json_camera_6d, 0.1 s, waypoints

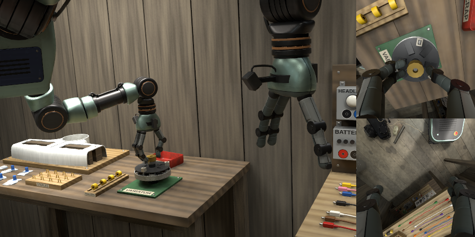R 185 47 695, 7 98 21, -39 -16 91, 126, tips 0 -75 146, 12 74 147, -12 74 147. L -93 125 1466, 7 98 20, 79 -18 59, 39, tips 0 29 145, 12 -28 146, -12 -28 147. Base. Camera 1323, -7 -98 -21
{"right": {"position": [0.185, 0.047, 0.695], "rotation": [-0.919, 0.142, -0.369, -0.389, -0.165, 0.906], "gripper": 0.126, "thumb": [0.000, -0.075, 0.146], "index": [0.012, 0.074, 0.147], "middle": [-0.012, 0.074, 0.147]}, "left": {"position": [-0.093, 0.125, 1.466], "rotation": [-0.614, -0.118, 0.781, 0.787, -0.179, 0.591], "gripper": 0.039, "thumb": [0.000, 0.029, 0.145], "index": [0.012, -0.028, 0.146], "middle": [-0.012, -0.028, 0.147]}, "base": [0.000, 0.000, 0.000]}

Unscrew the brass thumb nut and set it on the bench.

{"right": {"position": [0.186, 0.047, 0.695], "rotation": [-0.919, 0.143, -0.368, -0.389, -0.164, 0.907], "gripper": 0.126, "thumb": [0.000, -0.075, 0.146], "index": [0.012, 0.074, 0.147], "middle": [-0.012, 0.074, 0.147]}, "left": {"position": [-0.093, 0.125, 1.466], "rotation": [-0.618, -0.116, 0.778, 0.783, -0.181, 0.595], "gripper": 0.022, "thumb": [0.000, 0.020, 0.145], "index": [0.012, -0.019, 0.147], "middle": [-0.012, -0.018, 0.147]}, "base": [0.000, 0.000, 0.000]}
